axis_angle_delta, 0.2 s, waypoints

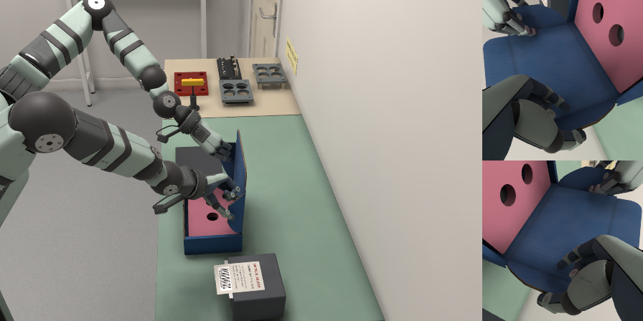R 596 60 143, 68 -20 -71, 28 96 0, 26, tips 12 11 104, 13 63 105, 5 37 62, -9 34 55. L 569 261 142, 60 36 -71, -52 85 0, 18, tips 12 -15 104, 13 -56 104, 6 -36 60, -8 -34 54. Base. Camera 603 -710 878, 1 79 -61, 100 2 3

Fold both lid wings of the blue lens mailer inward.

right position: -0.3 0.5 0.0; rotation: -0.01 0.02 -1.00 4.0; gripper: 2.3; thumb: 0.1 0.3 0.1; index: 0.0 0.0 0.0; middle: 0.0 0.0 0.1; ring: 0.0 0.0 0.0
left position: -0.1 -0.8 0.0; rotation: -0.01 0.02 1.00 4.0; gripper: 2.2; thumb: 0.2 -0.1 0.0; index: -0.1 -0.8 0.1; middle: 0.0 0.0 0.2; ring: 0.0 0.0 0.2
base: 0.0 0.0 0.0
